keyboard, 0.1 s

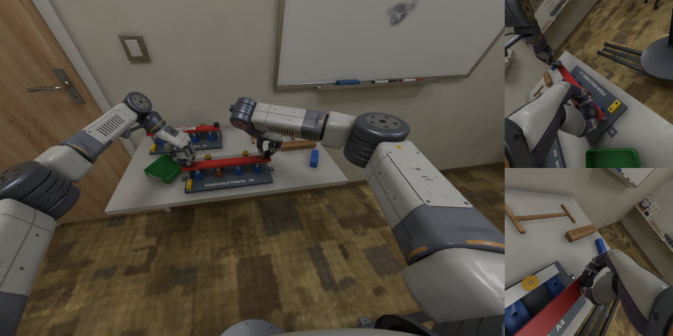R 57 425 532, 0 100 0, 84 0 55, 19, tips 15 29 124, 24 63 125, 5 64 124, -9 40 61, -21 40 55. L -255 426 482, -1 100 0, -99 -1 12, 19, tips 15 -30 124, 23 -65 125, 6 -64 124, -9 -40 61, -21 -40 55. Base. Head -9 44. Camera 519, 0 69 72, 100 0 0

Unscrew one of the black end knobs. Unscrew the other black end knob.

R> q11 x15 L> q11 x15 thumb 0 -1 0 ring -1 0 -3 little 0 -1 -1
